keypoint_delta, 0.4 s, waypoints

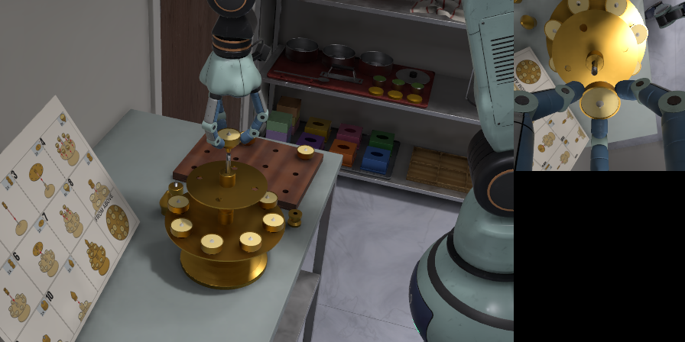R -10 614 990, 0 100 0, 45 0 -89, 35, tips 0 -25 146, 23 13 146, -21 12 146. Base. Camera 901, 3 57 82, 100 -6 0

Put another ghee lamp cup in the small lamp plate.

R488551466505501484498500514t500505499i493496498m507496498
